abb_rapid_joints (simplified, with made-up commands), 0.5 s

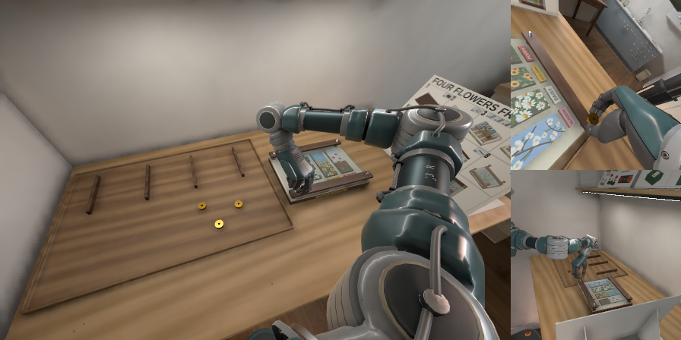R joints 88 77 -98 103 102 -115 -155, 348 -394 82, 0 0 -100, -100 -6 0, 19, tips 15 28 125, 23 62 125, 6 62 125, -10 43 56, -22 42 51. Torso joints 637. Base. Head -38 46. Camera 116 -55 559, 55 -42 -72, -61 -79 0
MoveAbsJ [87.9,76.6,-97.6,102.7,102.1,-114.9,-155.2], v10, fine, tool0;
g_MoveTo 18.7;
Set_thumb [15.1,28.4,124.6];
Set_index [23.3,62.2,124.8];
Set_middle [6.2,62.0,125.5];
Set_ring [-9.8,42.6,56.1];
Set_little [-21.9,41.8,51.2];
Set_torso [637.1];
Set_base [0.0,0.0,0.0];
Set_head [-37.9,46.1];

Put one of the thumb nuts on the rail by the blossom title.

MoveAbsJ [87.8,76.8,-97.7,102.8,102.0,-114.8,-155.2], v10, fine, tool0;
g_MoveTo 3.8;
Set_thumb [15.2,36.8,122.4];
Set_index [22.7,59.0,123.7];
Set_middle [6.1,56.9,123.4];
Set_ring [-10.7,42.3,56.2];
Set_little [-21.4,41.2,51.9];
Set_base [0.1,0.0,0.0];
